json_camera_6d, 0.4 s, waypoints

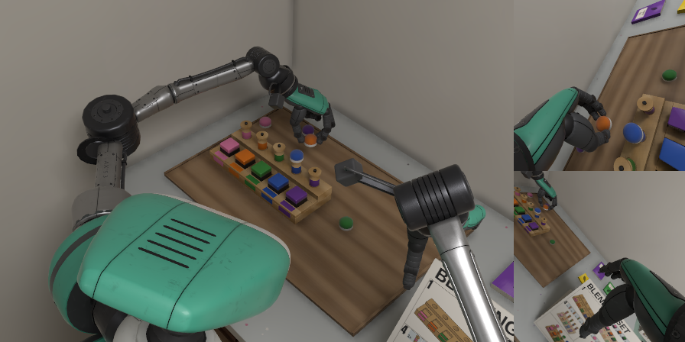R 224 104 836, 2 74 68, 52 -59 62, 96, tips 15 -12 123, 21 106 124, 4 106 125, -13 107 122, -28 104 102. L 121 -76 1402, 2 73 68, -100 7 -4, 24, tips 15 -26 124, 24 -65 125, 6 -65 125, -10 -42 56, -22 -41 52. Base. Camera 1009, -2 -73 -68
{"right": {"position": [0.224, 0.104, 0.836], "rotation": [-0.854, -0.335, 0.397, 0.519, -0.587, 0.621], "gripper": 0.096, "thumb": [0.015, -0.012, 0.123], "index": [0.021, 0.106, 0.124], "middle": [0.004, 0.106, 0.125], "ring": [-0.013, 0.107, 0.122], "little": [-0.028, 0.104, 0.102]}, "left": {"position": [0.121, -0.076, 1.402], "rotation": [0.078, 0.678, -0.731, -0.997, 0.069, -0.042], "gripper": 0.024, "thumb": [0.015, -0.026, 0.124], "index": [0.024, -0.065, 0.125], "middle": [0.006, -0.065, 0.125], "ring": [-0.010, -0.042, 0.056], "little": [-0.022, -0.041, 0.052]}, "base": [0.000, 0.000, 0.000]}

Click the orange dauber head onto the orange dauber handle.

{"right": {"position": [0.223, 0.104, 0.836], "rotation": [-0.855, -0.334, 0.397, 0.519, -0.588, 0.620], "gripper": 0.096, "thumb": [0.015, -0.012, 0.123], "index": [0.021, 0.106, 0.124], "middle": [0.004, 0.106, 0.125], "ring": [-0.013, 0.107, 0.122], "little": [-0.028, 0.104, 0.102]}, "left": {"position": [0.026, -0.106, 1.420], "rotation": [0.069, 0.676, -0.734, -0.997, 0.067, -0.031], "gripper": 0.008, "thumb": [0.016, -0.039, 0.121], "index": [0.023, -0.058, 0.124], "middle": [0.006, -0.060, 0.123], "ring": [-0.010, -0.043, 0.056], "little": [-0.021, -0.041, 0.052]}, "base": [0.000, 0.000, 0.000]}
